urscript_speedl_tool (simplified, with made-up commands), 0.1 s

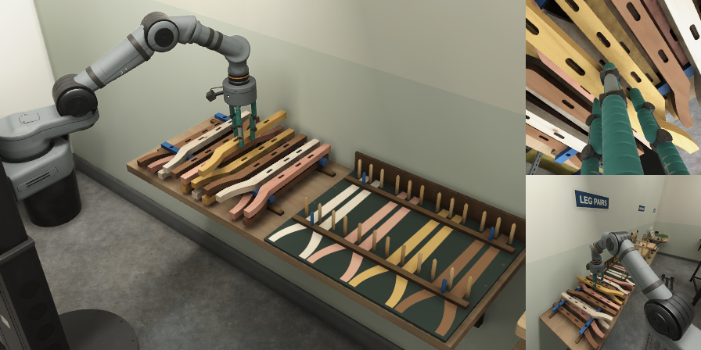R -112 1037 1689, 0 100 -1, 76 0 -65, 44. Base. Camera 1159, -3 57 82, 100 5 0

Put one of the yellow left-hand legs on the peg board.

speedl(in_tool([0.000, 0.000, 0.000, 0.00, 0.00, 0.00]), a=5)
rq_move(192)
set_base([0.000, -0.158, 0.00])
